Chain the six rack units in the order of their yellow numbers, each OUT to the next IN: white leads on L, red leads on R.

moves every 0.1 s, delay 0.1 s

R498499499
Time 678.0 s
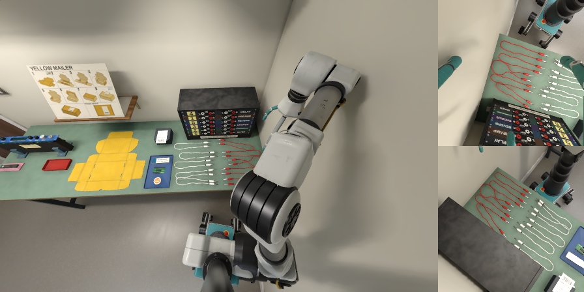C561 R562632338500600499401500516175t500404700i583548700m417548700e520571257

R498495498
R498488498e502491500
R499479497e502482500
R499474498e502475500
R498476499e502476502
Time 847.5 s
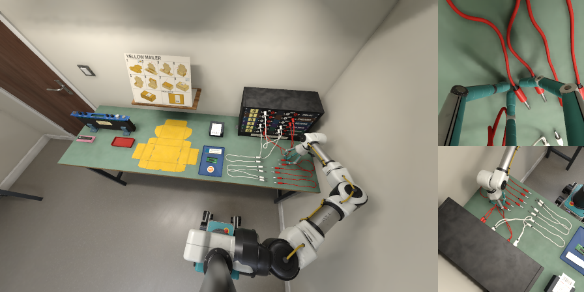C561 R630757366477597502414481453014t500491700i519511700m492504699e631659277

hold
R498502498500500500500t500498501
Rt500497501
Rt500496501
Rt500504500i495497500m504498500
hold
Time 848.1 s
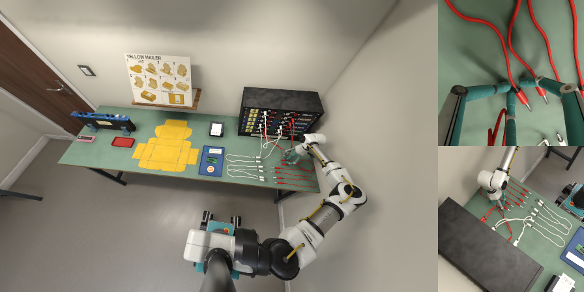C561 R631757367478598503413482454013t500492699i519511700m492504699e632659277

Rm504498500
R498501498t500504500i495497500m504497500
Rt500505500m505497500
Ri495497500m505496500
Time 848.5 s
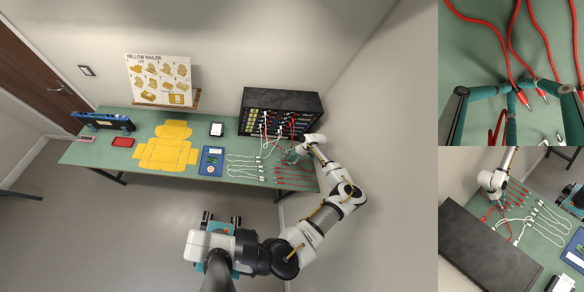C561 R631757367478598503413482454007t500495699i516509700m495504700e632659277

Rt500506500i499499500m506495499
R497502497t500506497i492495497m510493495
Rt500516493i480488492m522486489
Rt500525488i470482485m532480481
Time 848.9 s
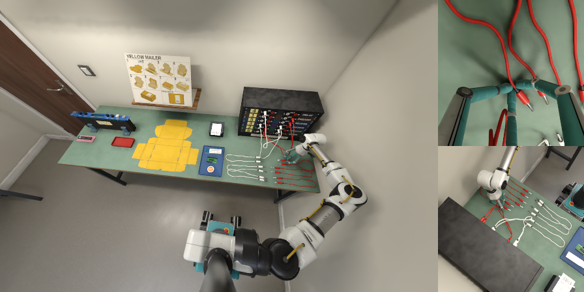C561 R631757367478598503413482454004t500496700i513508700m496504702e632659277

Rt500527488i468482484m534479480
hold
R498500498
R499494496501500498500
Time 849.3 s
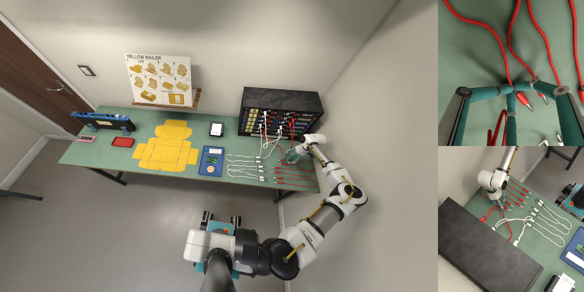C561 R631758367478597503413482454000t500498699i510506699m496503701e632659277

R501486493502501495500e507491488
R505475486503502492500e513484476
R509464480504504489500t500524489i472482486m533480481e517480466
R514453473504506487500t500519492i478486490m527484486e519479458
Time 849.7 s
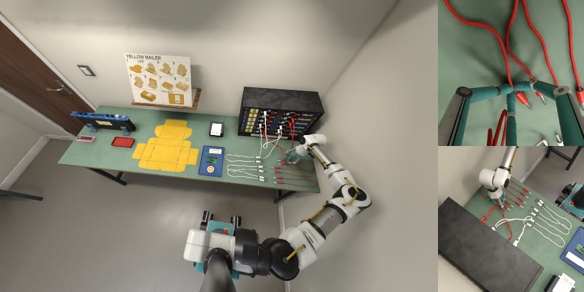C561 R631755365482598505412486454000t500498699i509507699m496503701e634657273

R519445468505508486500t500514495i485490494m520488490
R525438467505511486500t500508497i492494497m513492494
R531435467505513487500
R538433475506517488500t500510496i489493496m515491493
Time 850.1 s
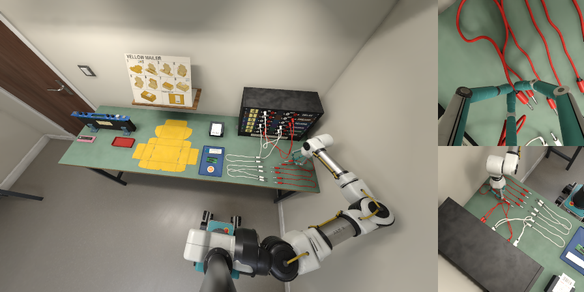C561 R637742358495599510409499460001t500497699i510507699m496503701e640651258

R543434485507521489500t500512496i488493495m517490492
R545442506508527491500t500513495i486492494m518489491
R541453528509533493500t500514495i485491494m519488491e494488518
R525474551511537496500t500513495e487487543
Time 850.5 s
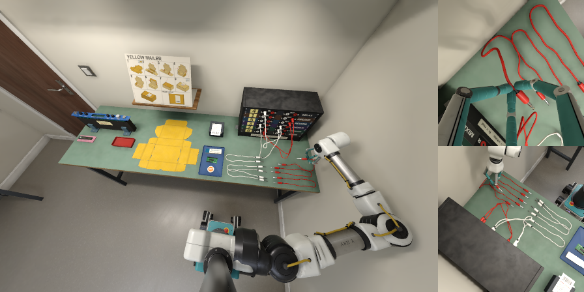C561 R652720352512598517403515482001t500497700i511507699m496503701e643649248

R504493566512540498500e481491557
R480510568513542501500t500514494i484490493m520487490e477496562
R462520564513544504500t500517493i481489492m523486488
R448526554514545507500t500519492i478487490m526484486
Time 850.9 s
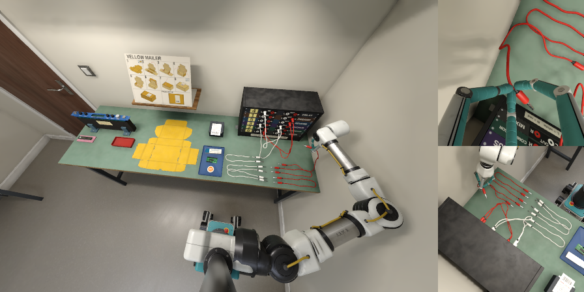C561 R658714370523595521405517525001t500497700i510507699m496503701e637644262

R440527544514545509500t500517493i481488492m524486488
R438524533514544510500t500511496i488492495m517489492
R440520525513542511500t500509497i491494497m513491494e483509528
R449515517511538511500i490493496m515491493e486508522
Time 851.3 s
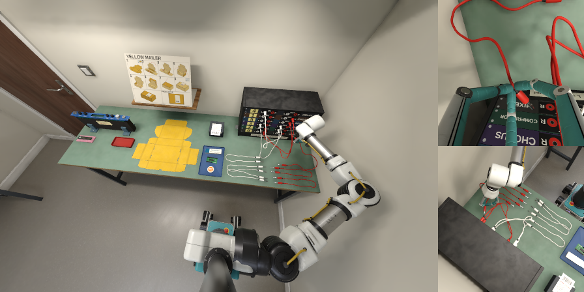C561 R642723386526594522428503569001t500497700i510507699m496503701e631647277

R460510512509533510500t500511495i488493495m516490492e488505518
R473506508507526508500t500513495i486492494m518489491
R483503505506520507500i485491494m519488491
R491502503504513504500t500515494i484490493m520487490
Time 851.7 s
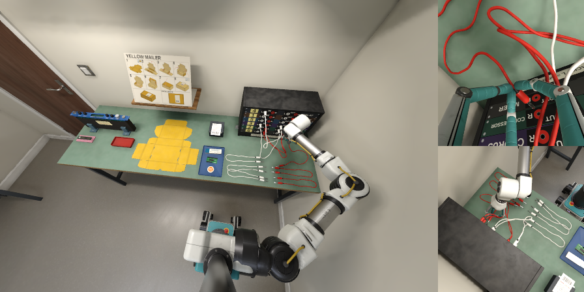C561 R628727391524594523459488590001t500497700i511506699m496503701e627648283

Ri483490492m522487489
Rt500517493i481489491m523486488
Rt500518493i480488491m524485488
R498498499t500519492i479487490m526484486
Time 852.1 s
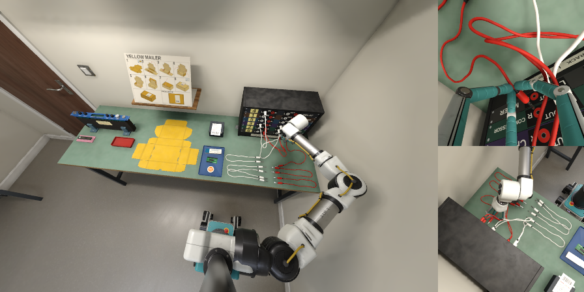C561 R626728392523594524470484594001t500497700i510506699m496503701e626649284

Rt500520491i477486489m527484485
Ri476486489m528483485
R499499500500499500500t500521491i475485488m530482484
R499499503502498499500t500522490i474484487m531481483
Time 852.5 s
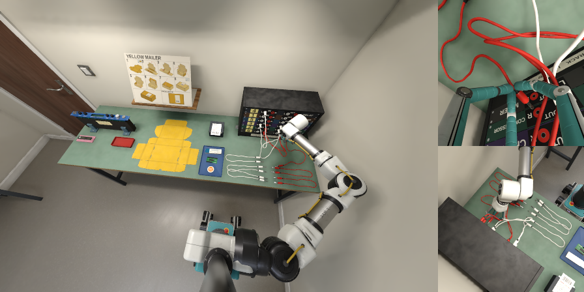C561 R626728392523594524470484594000t500498699i510507699m496503701e626649284

R499500507502497499500t500523489i473483486m532481482
R499499509t500524488i472483485m533480480
R500499510t500522490i475485487m530482483
R500498511501499499500t500516494i482488492m524486488
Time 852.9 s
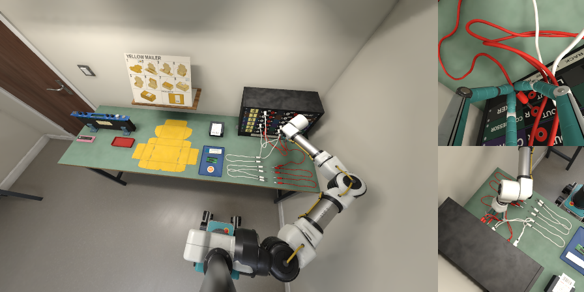C561 R626728394523594526468482593000t500498699i510507699m496503701e626649285

R500498509t500512496i486491495m519488491
R500498506t500508498i492494497m513492494
Rt500509497m514492494
Rt500511496i489495496m515492494
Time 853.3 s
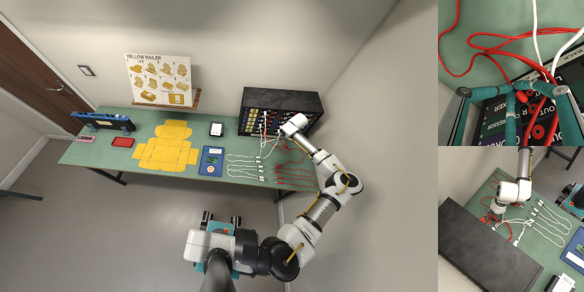C561 R627728397523594526467482593001t500496700i511505700m495502701e625650287

Rt500513495i487495495m516492493
Rt500515494i486495494m518491492
Rt500516494i484494494m519491491
Rt500517493i483493493m520490490
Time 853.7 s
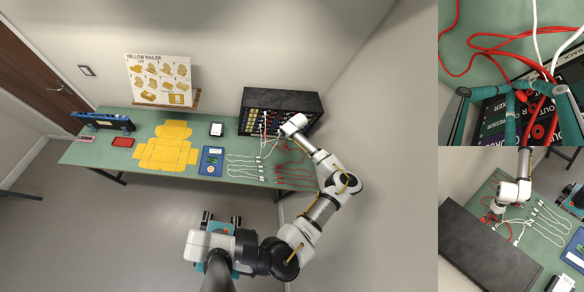C561 R627728397523594526467482593002t500495700i511504700m496501701e624650287

Rt500518493i482492492m522489489
Rt500519492i481491491m523488488
R497498500t500520492i479491491m524487488
R497498497502500500500t500521491i478490490m525487487
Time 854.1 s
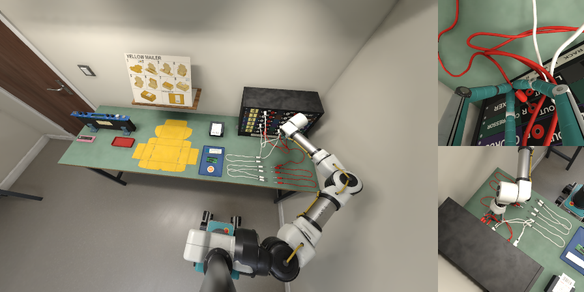C561 R627728397523594526467482593001t500495700i511503699m496501701e624650287

R497498496503499499500t500522491i477489489m527486486
R497498496504498499500t500523491i476488489m528485485
Rt500523490i475487488m529484484
Rt500524489i473486487m531483483
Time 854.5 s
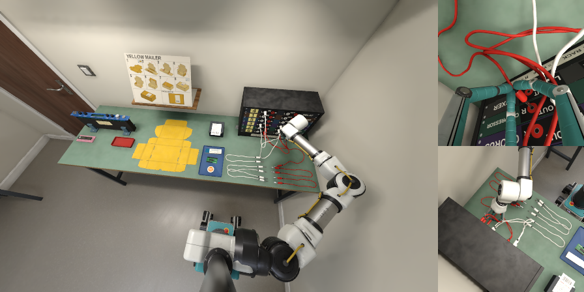C561 R626728396523593529465480592000t500497700i510505699m496502701e626650285

Rt500525489i472485486m532481482
Rt500525488i471484485m533481480
Rt500523490i474485487m530482483
Rt500519492i479488490m525484486
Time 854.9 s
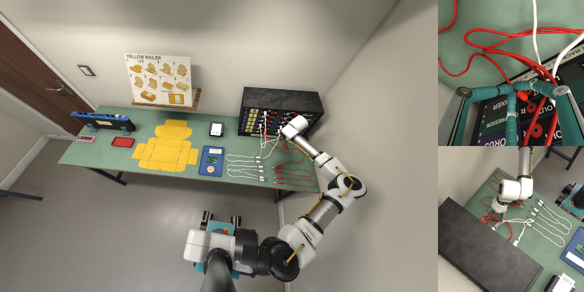C561 R626728396523593530465479591000t500497699i510506700m497503701e627650284

Rt500520492i477486489m526483486
Rt500517493i480488491m522485488
R499498498t500513495i485491494m518488491
R499499494502499499500
R499499491505499498500
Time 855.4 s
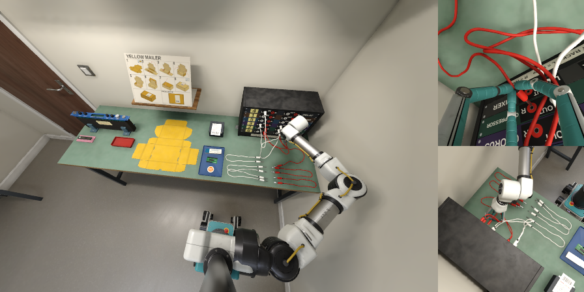C561 R626728396523593530465479591001t500497699i511507700m497504701e627650283

R500500491508498498500
R501500493509497498500
R501501496507497498500t500516494i482489492m521486489
Rt500518492i479487490m524485487
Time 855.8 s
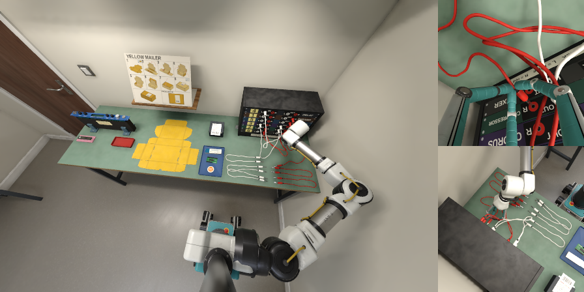C561 R627727394524590537463473589001t500497699i511507700m497504701e631651278

Rt500520491i476486488m527483485
R498499499501500499500t500523490i473484487m530481483
Rt500525489i470482485m532480481
Rt500526488i469481484m534479480
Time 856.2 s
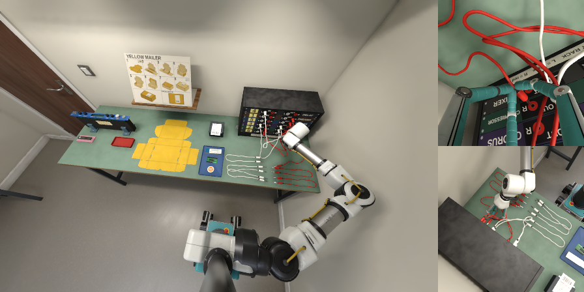C561 R627728394524588540461471587000t500498699i511507700m497504701e632652276

hold
hold
R498499499503499499500e502499497
R497499500505499499500
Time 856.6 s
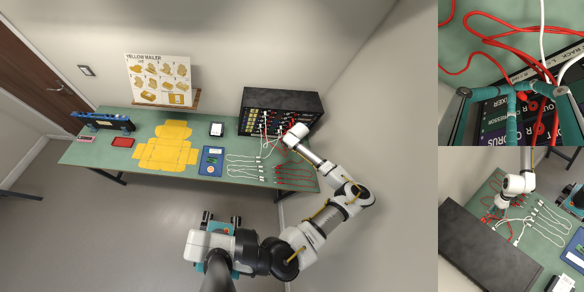C561 R627728394524588541461470587000t500498699i509506699m496503701e632652276

R497499502
R498499506503499499500
R499500509
R499499510
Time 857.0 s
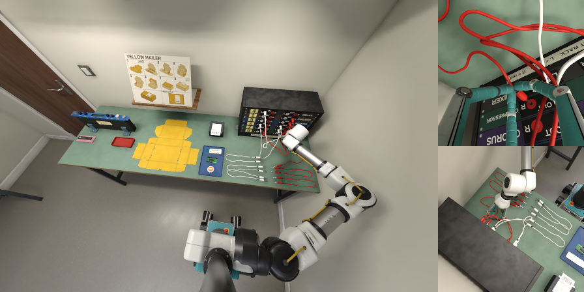C561 R627728396524586544460467586000t500498699i509506699m496503701e633652275

R499499507
hold
hold
hold
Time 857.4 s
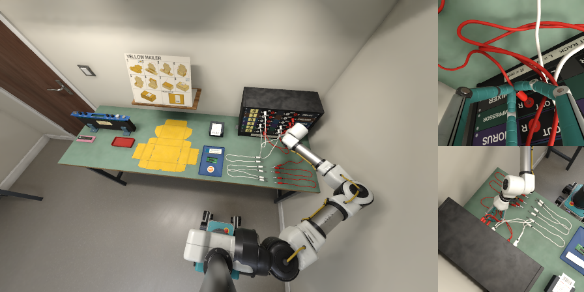C561 R627728398524586545460467585000t500498699i509506699m496503701e632652277

hold
R499498504499501500500
R499498508499502500500
R499498508504501499500
R499499506511498497500i470482484
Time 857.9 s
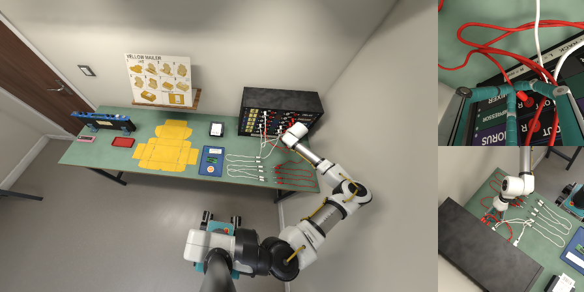C561 R627728399524586544460467586000t500498699i509506699m496503701e631652278

R500501502520495495500
R500503498526493494500
R500503497531492494500
R499504497532491494500i471483485m534480480
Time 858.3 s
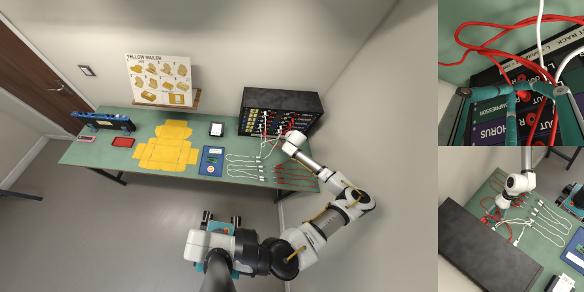C561 R628728401526575561455453576000t500498699i510506699m496503701e635657272

R499504498528492495500t500520492i477486489m527484485
R499503500524492496500t500514495i484490493m521488490
R499503501520493496500t500509497i491494496m514492493
R499503501518494496500t500508498i492495497m513492494
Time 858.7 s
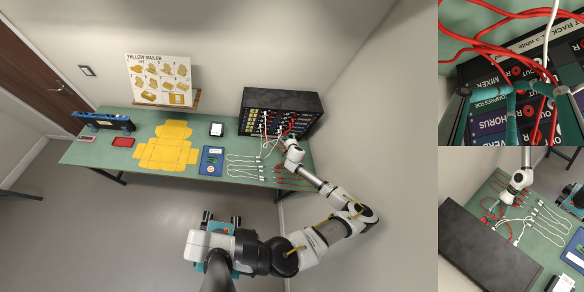C560 R628728401523553582447436556000t500498699i510506700m496503701e640666260

R499503501518495497500e501521486
R499503501517495497500
R499504502517495497500
R499504501517495497500
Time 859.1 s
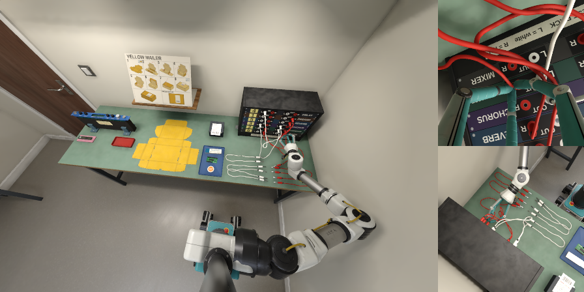C560 R628728401520537591443429541000t500497700i511505700m498503701e640673255

R499504502516496497500
R499504502514496497500
R499503503513496497500
R499503503512496498500
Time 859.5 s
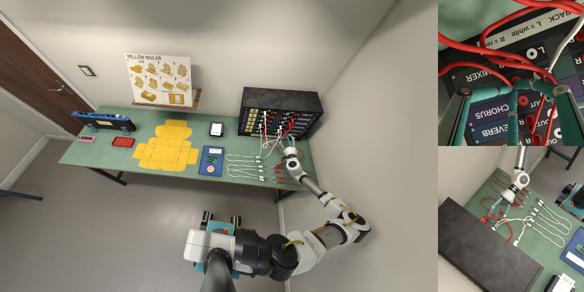C560 R628728401516521596439425527001t500497700i511505700m498505701e639679252

R499502505
R498501507
R498499510
R499499513
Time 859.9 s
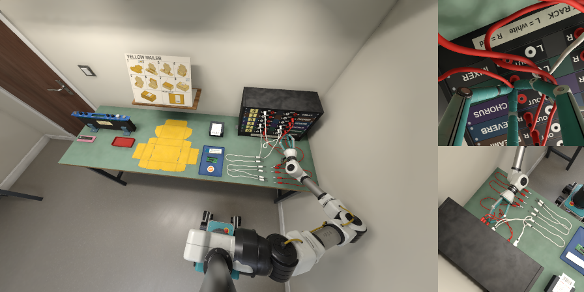C560 R628729402514513598438424519001t500497700i511505700m499505700e638683252

R499499514501500499500
R499499514
R499499513
R499499514t500510496i489495496m511489494
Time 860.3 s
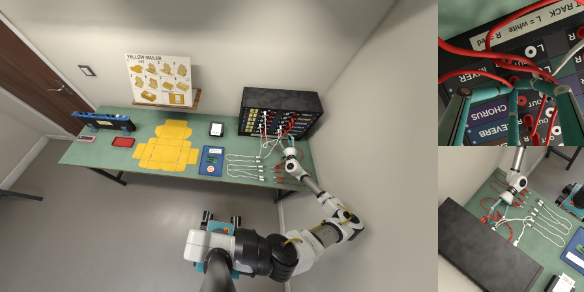C560 R628729405513512598438424518002t500497700i512505699m499505700e638684254

Rt500511496i487494496m512488494
Rt500513495i486493495m513488493
Rt500514495i484492495m514487493
Rt500515494i483492494m516486492
Rt500516494i482491494m517485492
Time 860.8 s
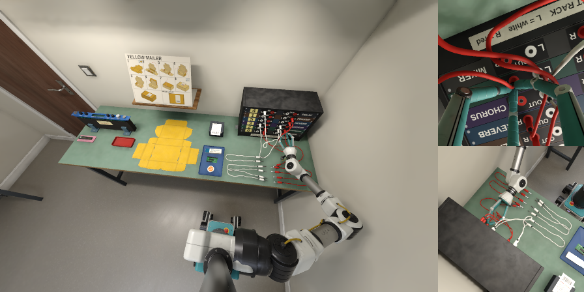C560 R628729406513512598438424518002t500497700i512505699m500505699e637685256

Rt500517493i480490493m518485491
R498500507t500514494i482491494m516486492
R497500500t500505497i489495497m505492496
R497498493498501500500t500494499i497500500m493500499
R497495487495502500500t500490500i500502501m488502500
R498488481489502500500t500489501m487504501e511476484
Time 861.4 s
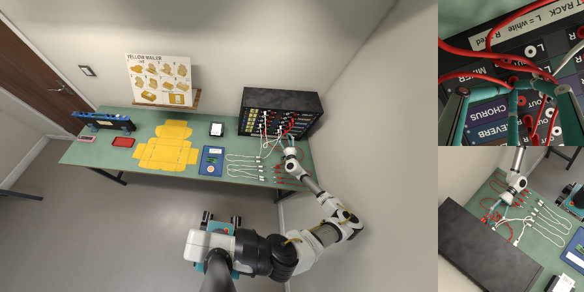C560 R628729405514512598438424518002t500495699i512505699m499504698e637684253

R500478477484503501500m493503501e513465484
R503474476480505500500t500499501i503501501e513457485
R505474476478508495500t500501500m501500500e510460489
R510477473476510488500
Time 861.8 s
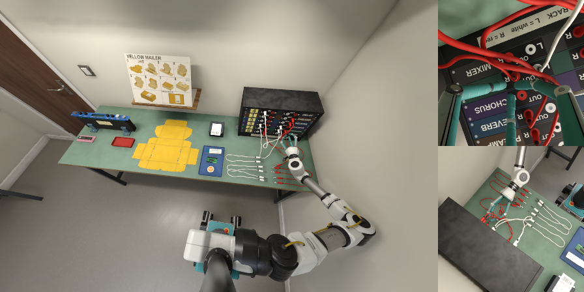C561 R628724398516526595439427531016t500485700i511507700m487507699e641675248

R517479464472510482500
R522481453466507479500
R524483442461502478500
R520489434457495480500i499500499
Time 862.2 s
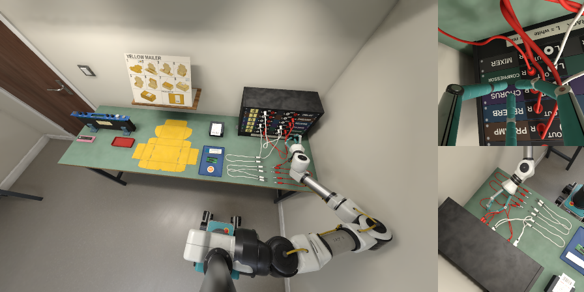C561 R634718387531547582434448555016t500486700i513507700m488507699e643664245

R511497432456488484500
R500505436456481488500
R488512444459474492500
R480519455462469496500
